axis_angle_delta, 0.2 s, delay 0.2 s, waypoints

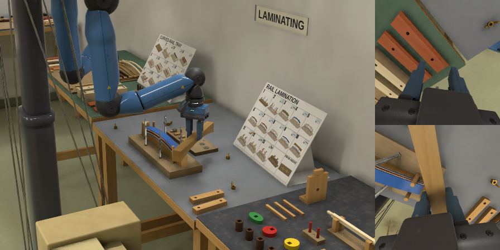R 395 -284 151, 0 -1 -100, 62 -78 1, 30. L 337 431 197, 8 6 -99, -78 -62 -10, 44. Base. Camera -539 -1961 935, 44 82 -36, 88 -47 1

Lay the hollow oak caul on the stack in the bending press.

right position: -0.8 4.9 3.0; rotation: -0.01 -0.23 0.97 13.4; gripper: 0.1
left position: 0.0 0.0 0.0
base: 0.0 -0.1 0.0
